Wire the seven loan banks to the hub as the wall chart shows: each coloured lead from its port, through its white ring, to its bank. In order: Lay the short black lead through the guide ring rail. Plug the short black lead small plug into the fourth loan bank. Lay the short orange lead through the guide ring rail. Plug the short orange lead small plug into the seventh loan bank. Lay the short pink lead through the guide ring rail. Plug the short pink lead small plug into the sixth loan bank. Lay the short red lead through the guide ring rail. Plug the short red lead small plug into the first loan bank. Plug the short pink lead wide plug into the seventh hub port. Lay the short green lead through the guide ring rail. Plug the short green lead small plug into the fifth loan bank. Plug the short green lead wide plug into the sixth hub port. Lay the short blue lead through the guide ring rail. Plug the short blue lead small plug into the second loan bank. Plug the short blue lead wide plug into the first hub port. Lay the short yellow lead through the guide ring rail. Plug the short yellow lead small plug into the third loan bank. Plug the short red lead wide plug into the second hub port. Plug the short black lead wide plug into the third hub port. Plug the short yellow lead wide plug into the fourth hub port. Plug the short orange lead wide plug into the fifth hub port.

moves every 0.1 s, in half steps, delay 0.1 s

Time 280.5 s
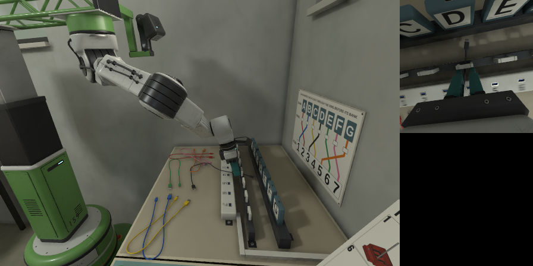C521 R536617425527596497490500401022e477518366

hold
hold
hold
R494462500500506502500
R494432500501514504500
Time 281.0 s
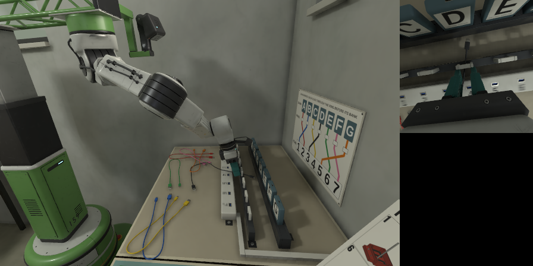C521 R535615425527596497488500401022e477516366

R508440498503534512500
R522474498505556519500
R532492498508566523500
R534498495510568522500
R534498495514568521500e520514528
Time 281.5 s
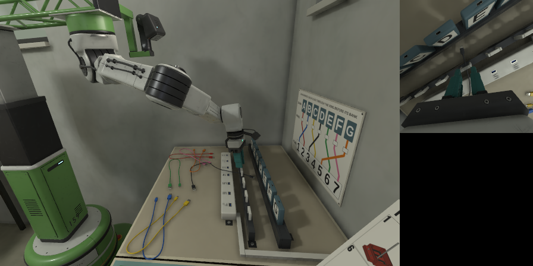C521 R541607424509599494445501417022e482514370

R531498498515564517500e514512521
R520498499509540510500
hold
R500500500500502500500
hold
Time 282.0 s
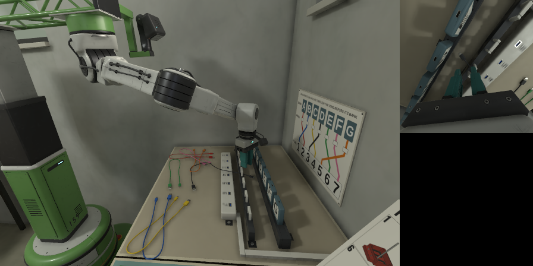C521 R545607424500600500422500437022e484515373

hold
R502498500502528500518
R504498499501558498500
R506498499501574496500
R504498501501574496500e493514496
